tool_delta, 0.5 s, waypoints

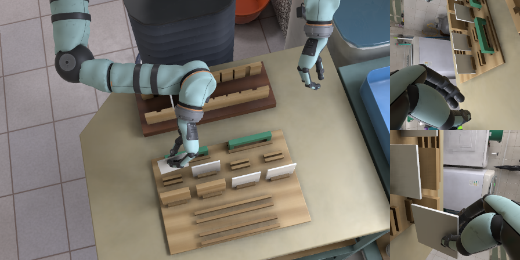R -109 1099 392, -63 72 -29, 41 -1 -91, 0, tips 13 33 104, 18 45 105, 3 43 104. L 243 1065 578, 42 85 -32, 60 0 80, 12, tips 13 -27 105, 17 -51 105, 4 -52 105. Base. Camera 1232, -5 92 39, 100 5 0

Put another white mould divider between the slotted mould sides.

R594463383454499451500t500513495i500495498m501494497 L500500500500500500501t500500500i500500500m500500500 B500500500
